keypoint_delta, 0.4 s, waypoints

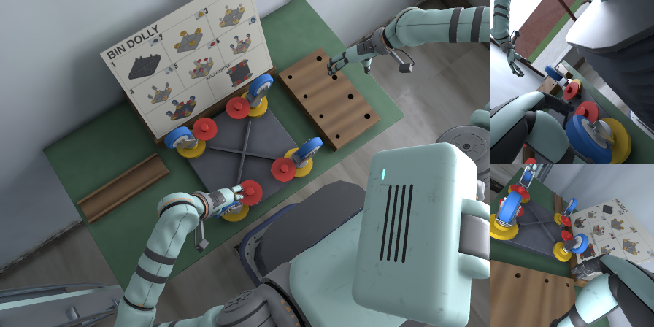R 285 902 509, 0 100 0, -100 0 1, 81, tips 13 -11 103, 21 89 104, 6 89 105. L -49 937 148, 0 100 1, -81 1 -58, 81, tips 13 11 103, 20 -86 105, 6 -90 105. Base. Camera 1089, 0 96 26, 100 0 0

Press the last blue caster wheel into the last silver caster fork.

R500500500495500500504500500t500500500i500500500m500500500 L456457494506499492492499510t500500500i500498499m500501500 B500500500
